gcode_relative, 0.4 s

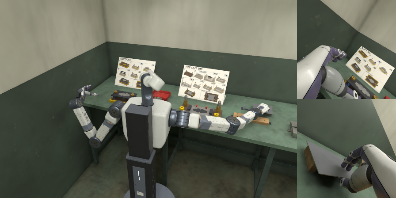R 652 -800 37, 56 -38 -73, 61 -40 68, 21, tips 15 28 124, 23 64 125, 6 64 126, -10 40 66, -21 39 60. L 268 519 254, 84 -49 -23, -54 -79 -28, 96, tips 15 12 123, 21 -106 124, 4 -106 125, -13 -107 122, -28 -104 102. Base. Camera -1114 -387 1075, 83 27 -50, 29 -96 -3

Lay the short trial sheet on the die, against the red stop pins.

T1 G91 G1 X0.0 Y0.0 Z0.0 A0.0 B0.0 C0.0 S14.9
T1 M100 (thumb) 0.0 -3.1 0.2
T1 M100 (index) 0.0 -6.0 0.1
T1 M100 (middle) 0.0 -8.0 0.2
